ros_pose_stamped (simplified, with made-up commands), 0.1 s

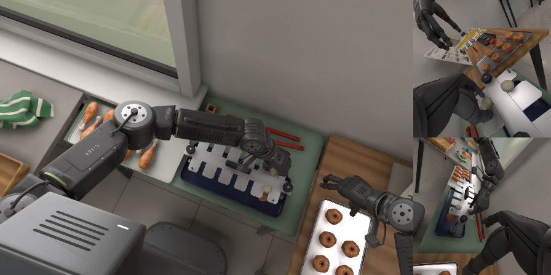R 410 -378 1032, 0 0 -100, 50 86 0, 81, tips 13 -11 103, 20 88 105, 5 90 105, -9 34 55, -18 33 50. L 449 -214 925, 0 0 -100, 0 100 0, 18, tips 13 -18 105, 12 -60 105, 6 -37 60, -8 -35 52, -19 -33 47. Base. Camera 159 -131 1839, 32 15 -93, 38 -92 -2
right_pose: {position: {x: 0.4098, y: -0.3780, z: 1.0323}, orientation: {x: -0.261, y: -0.965, z: -0.002, w: 0.001}}
right_gripper: {position: 0.0806}
right_thumb: {thumb_x: 0.0125, thumb_y: -0.0107, thumb_z: 0.1030}
right_index: {index_x: 0.0203, index_y: 0.0882, index_z: 0.1047}
right_middle: {middle_x: 0.0053, middle_y: 0.0899, middle_z: 0.1053}
right_ring: {ring_x: -0.0085, ring_y: 0.0339, ring_z: 0.0554}
right_little: {little_x: -0.0183, little_y: 0.0325, little_z: 0.0499}
left_pose: {position: {x: 0.4494, y: -0.2141, z: 0.9249}, orientation: {x: 0.001, y: 1.000, z: -0.001, w: 0.000}}
left_gripper: {position: 0.0175}
left_thumb: {thumb_x: 0.0125, thumb_y: -0.0182, thumb_z: 0.1046}
left_index: {index_x: 0.0125, index_y: -0.0600, index_z: 0.1052}
left_middle: {middle_x: 0.0057, middle_y: -0.0366, middle_z: 0.0602}
left_ring: {ring_x: -0.0083, ring_y: -0.0351, ring_z: 0.0521}
left_little: {little_x: -0.0186, little_y: -0.0332, little_z: 0.0469}
base: {forward: 0.0000, left: 0.0000, turn_left: 0.000}

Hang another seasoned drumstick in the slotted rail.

right_pose: {position: {x: 0.4097, y: -0.3780, z: 1.0324}, orientation: {x: -0.261, y: -0.965, z: -0.002, w: 0.001}}
right_thumb: {thumb_x: 0.0125, thumb_y: -0.0108, thumb_z: 0.1030}
right_index: {index_x: 0.0211, index_y: 0.0896, index_z: 0.1041}
right_middle: {middle_x: 0.0052, middle_y: 0.0901, middle_z: 0.1058}
right_ring: {ring_x: -0.0086, ring_y: 0.0337, ring_z: 0.0549}
right_little: {little_x: -0.0177, little_y: 0.0327, little_z: 0.0492}
left_pose: {position: {x: 0.4491, y: -0.1932, z: 0.9580}, orientation: {x: 0.001, y: 1.000, z: 0.004, w: -0.001}}
left_gripper: {position: 0.0179}
left_thumb: {thumb_x: 0.0128, thumb_y: -0.0186, thumb_z: 0.1046}
left_middle: {middle_x: 0.0057, middle_y: -0.0367, middle_z: 0.0615}
left_ring: {ring_x: -0.0083, ring_y: -0.0351, ring_z: 0.0534}
left_little: {little_x: -0.0177, little_y: -0.0333, little_z: 0.0471}
